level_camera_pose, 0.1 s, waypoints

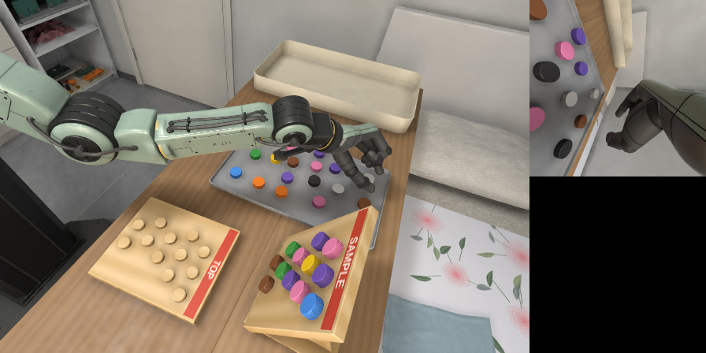R 267 472 410, 64 66 -39, 55 -4 83, 22, tips 19 27 148, 20 85 150, 8 52 90, -14 48 80. Base. Camera 574, 4 76 65, 100 -5 0
R567618352564566461555496583022t500500500i500500500m500500500r500500500 B500500500

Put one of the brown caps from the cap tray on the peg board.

R567625353564566460556496583022i499500500m501500500r499500500
